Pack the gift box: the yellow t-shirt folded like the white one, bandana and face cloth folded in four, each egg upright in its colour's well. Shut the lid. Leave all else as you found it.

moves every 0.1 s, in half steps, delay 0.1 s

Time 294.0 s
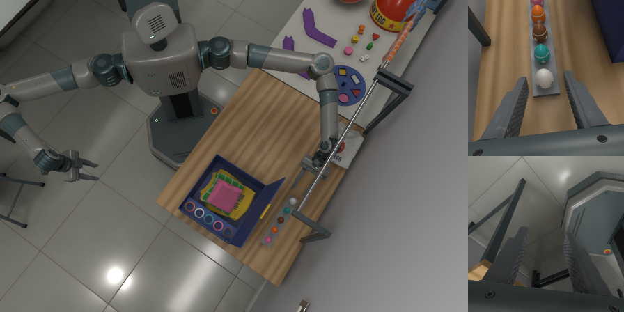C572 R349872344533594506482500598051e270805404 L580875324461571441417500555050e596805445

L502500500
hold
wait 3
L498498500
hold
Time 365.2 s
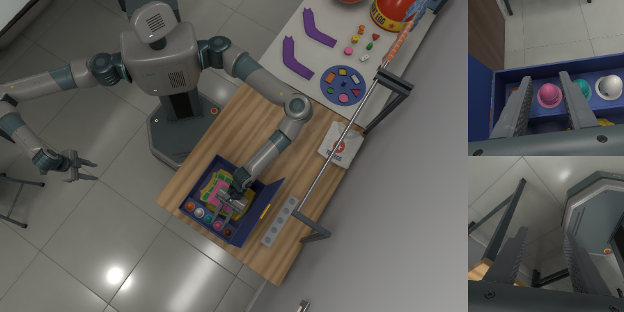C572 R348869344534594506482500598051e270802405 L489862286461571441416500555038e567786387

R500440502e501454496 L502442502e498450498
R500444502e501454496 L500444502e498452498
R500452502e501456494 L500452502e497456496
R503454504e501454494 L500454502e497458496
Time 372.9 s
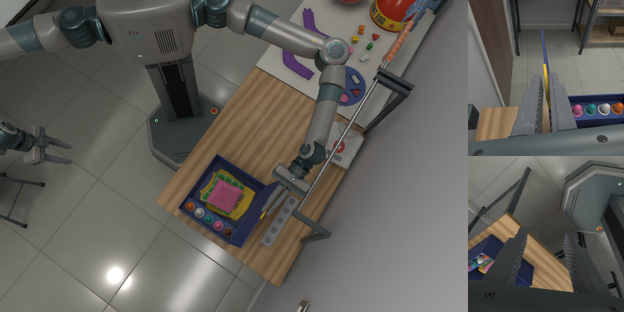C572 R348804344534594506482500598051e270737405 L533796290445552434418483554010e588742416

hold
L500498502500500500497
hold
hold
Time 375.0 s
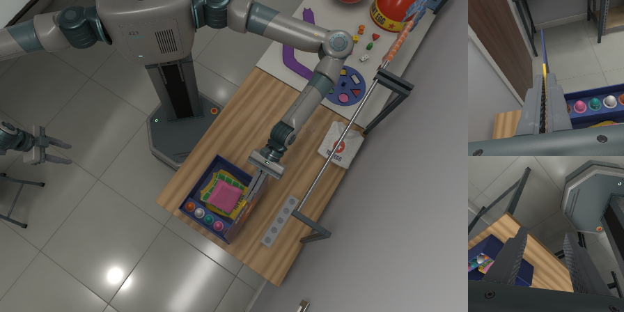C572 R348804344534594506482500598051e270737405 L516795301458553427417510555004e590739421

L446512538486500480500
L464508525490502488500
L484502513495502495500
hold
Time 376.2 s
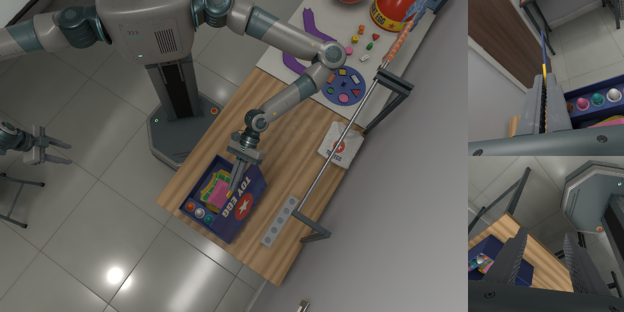C572 R348804344534594506482500598051e270737404 L502798310469550419421534551004e588752420

L433538545483502471500
L431546547480502469500
L431550545480502469500
L433556545480502469500e445582455
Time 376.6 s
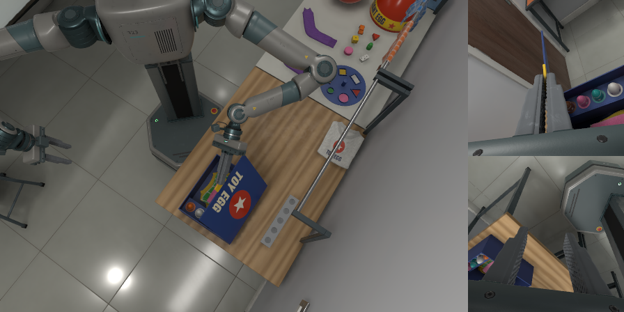C572 R348804344534594506482500598051e270737404 L491805318477545413429553546004e583763414

L436560542480502469500e442582458
L440564541482502469500e436584463
L444568538482500467500e436588469
L448572538482500467500e433588477
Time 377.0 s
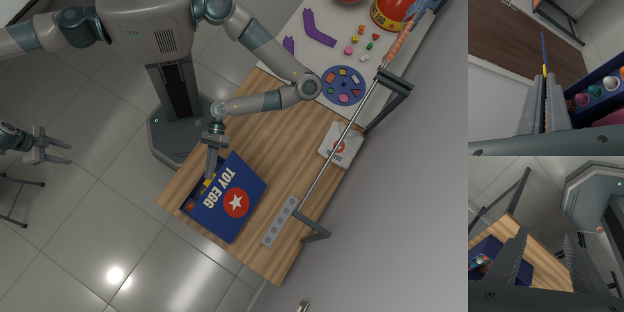C572 R348804344534594506482500598051e270737404 L480815325485537408440571538004e574778407

L451576535482500467500e432586486
L455578532482500469500e433580492
L459580532482500469500e437576497
L465580529482500469500e439568499
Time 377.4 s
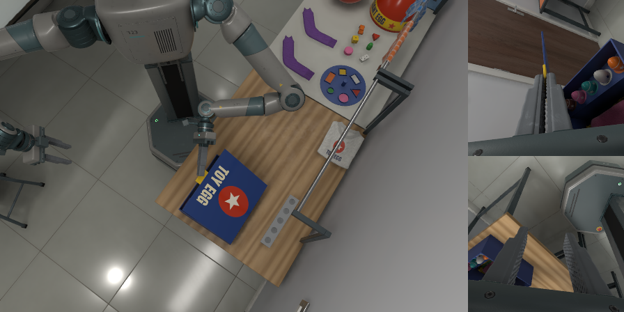C572 R348804344534594506482500598051e270737404 L471828330491527404455585528004e562794405

L468580526483500471500e443562502
L474576523485500470500e446554504
L477574518485500472500e450548505
L482570515485500474500e452544506
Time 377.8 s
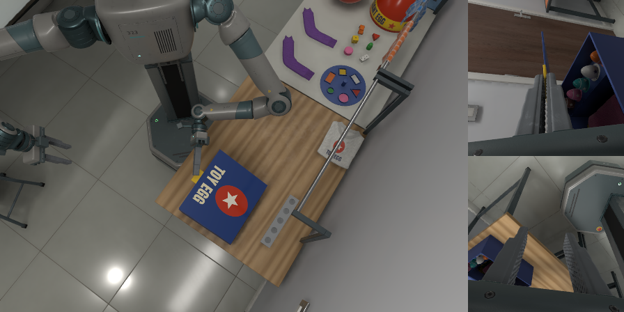C572 R348804344534594506482500598051e270737404 L465841334495517402471594518004e552806405

L486564515488500478500e456538506
L490558512488500480500e463532507
L492552510491500481500e467528506
L495544507491500485500e470524505
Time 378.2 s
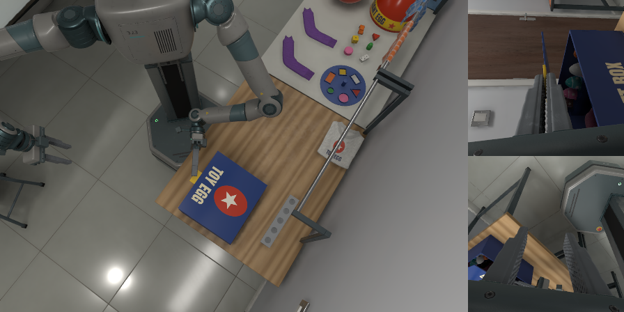C572 R348804344534594506482500598051e270737404 L463853336497509400484598510004e544813407

L497534507494500487500e476518502
L499520504
L501510504
hold
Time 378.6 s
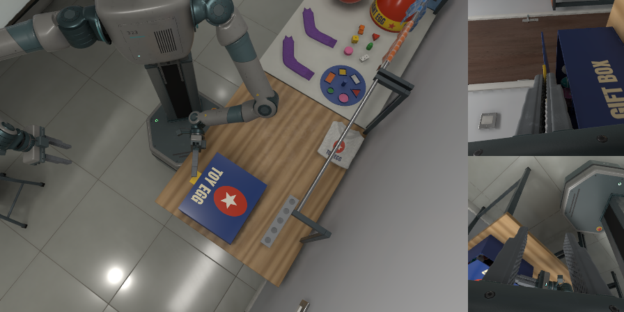C572 R348804344534594506482500598051e270737404 L462858337497505400491599506004e540816408

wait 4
L503498504
hold
hold
L503508504499498494500
L501518504497498492500
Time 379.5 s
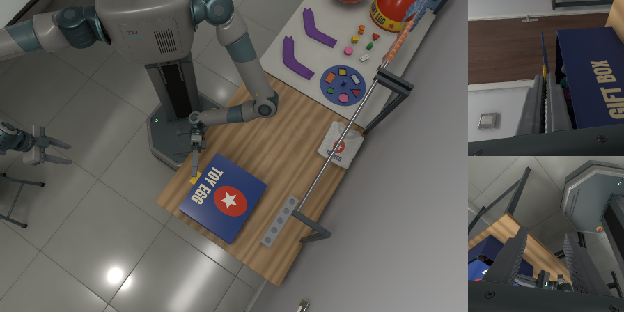C572 R348804344534594506482500598051e270737404 L462859337497505400491599506003e540816408

L501526504496498491500
L501526504496500491500
L501524504496500491500
L501522504496500491500
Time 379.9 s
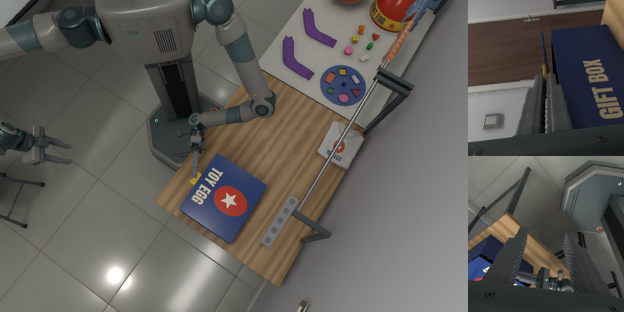C572 R348804344534594506482500598051e270737404 L462863337497502400496600503004e537818409

L500516502
L500512502499498494500
L502508502
L502506502499500496500
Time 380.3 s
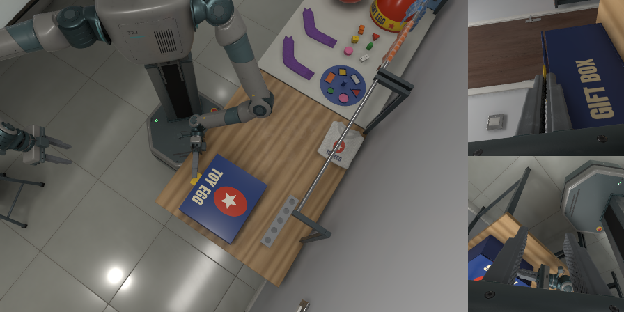C572 R348804344534594506482500598051e270737404 L462866337498500400499600500003e535820409

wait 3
L502502502
hold
hold
L500502502
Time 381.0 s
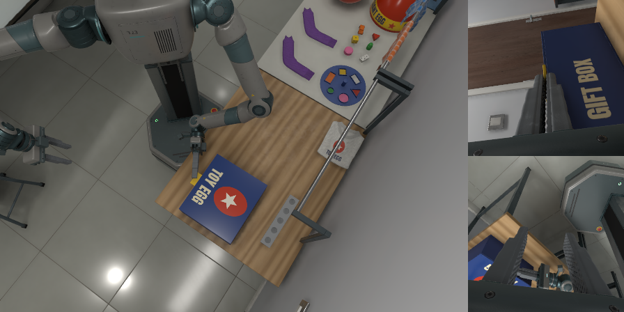C572 R348804344534594506482500598051e270737404 L462866337498500400500600500003e535820410

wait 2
L500502502500500500526
L501500506
L500500522e498502502
L500498543e502504510
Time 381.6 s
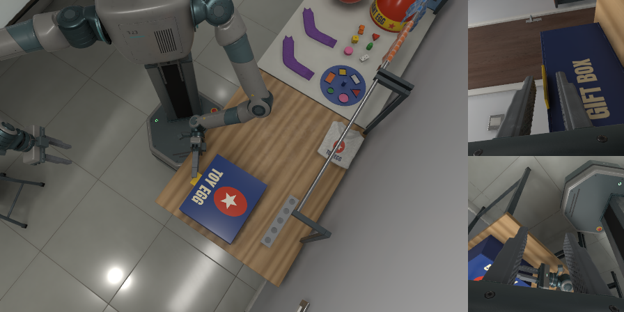C572 R348805344534594506482500598051e270737404 L462867337498500400500600500029e534821410

L499498571e504510524
L501498585e508516535
L500498569
hold
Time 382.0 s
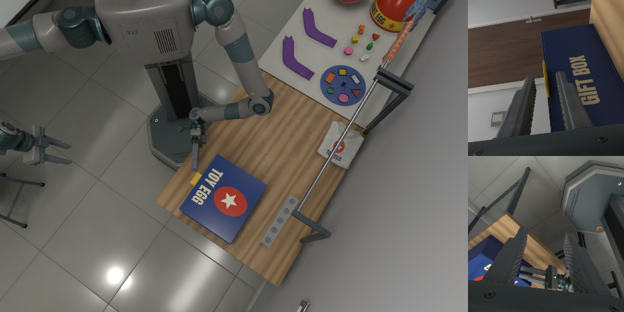C572 R348804344534594506482500598051e270737404 L461867348498500400501600500029e535822413

hold
hold
hold
L507490519500500502511
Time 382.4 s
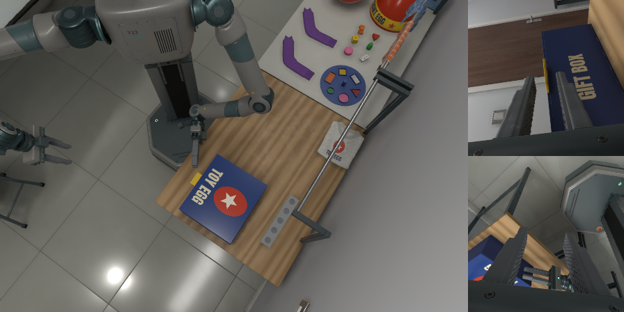C572 R348805344534594506482500598051e270737404 L461867351498500400501600500029e536823415

L515480538503500504527
L530466564505500507500
L542452576506500511513
L553442580506500513500
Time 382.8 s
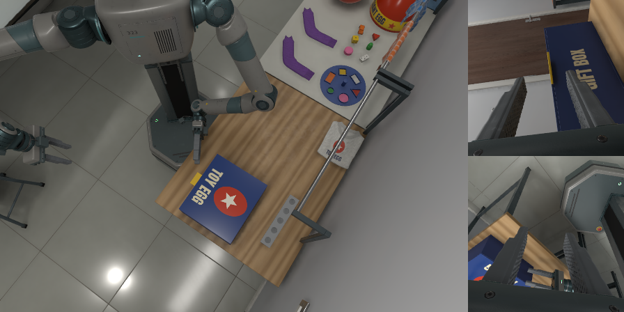C572 R348804344534594506482500598051e270737404 L464863357498502400498600502069e539822418

L558436577506500513511e577470555
L565432568506500513500e586464574
L570430561506500513506e589456576
L568434549506500513500e580452561
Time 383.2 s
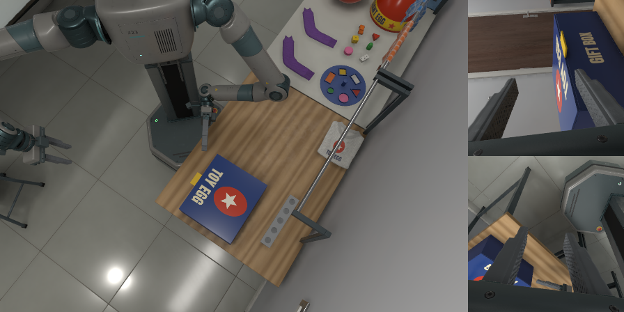C572 R348804344534594506482500598051e270737404 L474853370497507400490599508087e552818427

L560444538504500511503
L548456528504500509500
L536468520
L521480513501500504500
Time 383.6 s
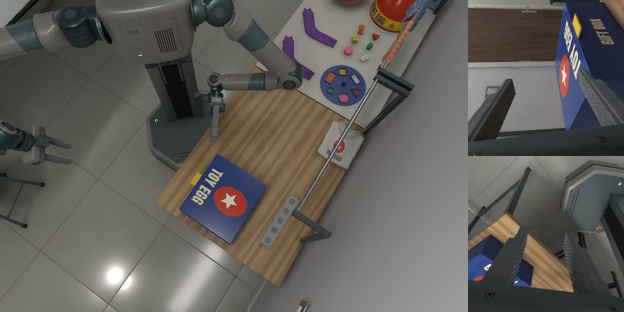C572 R348804344534594506482500598051e270737404 L484844376497511401484598511090e565810436

L509490506
hold
hold
hold
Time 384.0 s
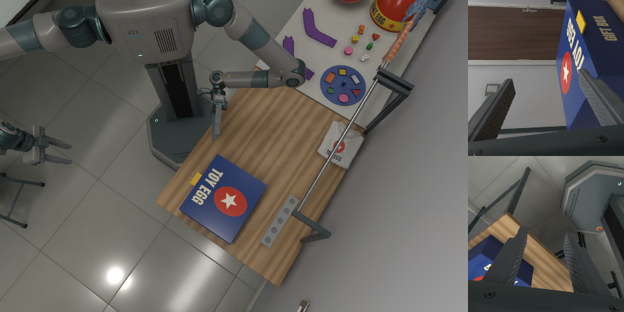C572 R348804344534594506482500598051e270737404 L486842377496511401483598512090e568807438

hold
hold
hold
hold
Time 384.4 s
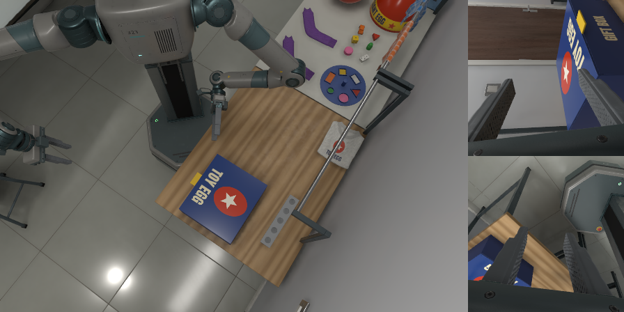C572 R348804344534594506482500598051e270737404 L486842377496511401483598511090e568807438

hold
hold
hold
hold
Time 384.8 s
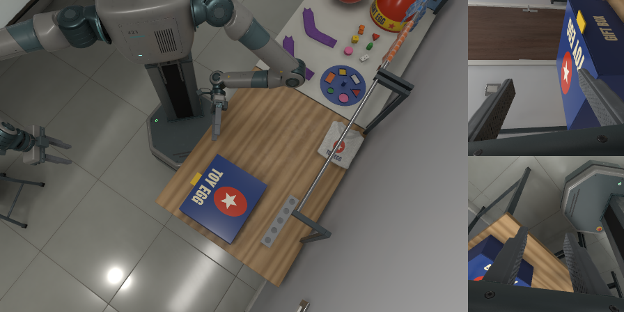C572 R348804344534594506482500598051e270737404 L486842377496511401483598511090e568807438

done
